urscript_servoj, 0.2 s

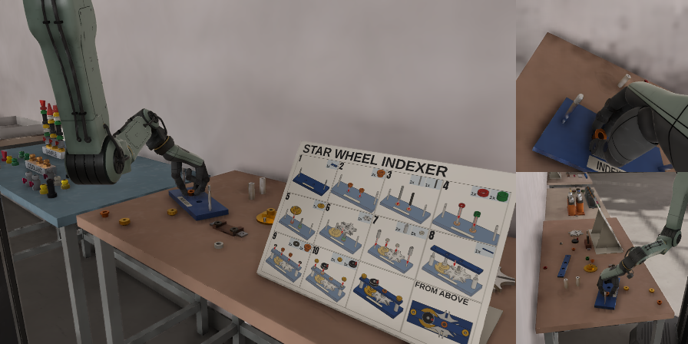R joints -59 5 95 -34 -82 66, 426 365 37, 3 3 -100, 99 -13 3, 14, tips 21 41 148, 32 73 149, 8 75 150, -13 52 67. Torso joints 777. Base. Camera 7 -821 442, 47 84 -27, 87 -49 -1
servoj([-1.0273, 0.0822, 1.6666, -0.6008, -1.4345, 1.1592])
rq_move(223)
set_thumb([0.021, 0.041, 0.148])
set_index([0.032, 0.073, 0.149])
set_middle([0.008, 0.075, 0.150])
set_ring([-0.013, 0.052, 0.067])
set_torso([0.777])
set_base([0.000, 0.000, 0.0000])

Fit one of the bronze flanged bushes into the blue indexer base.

servoj([-1.0202, 0.1119, 1.6354, -0.5826, -1.4711, 1.1292])
rq_move(255)
set_thumb([0.022, 0.067, 0.138])
set_index([0.028, 0.059, 0.144])
set_middle([0.007, 0.060, 0.143])
set_base([0.000, 0.000, 0.0003])
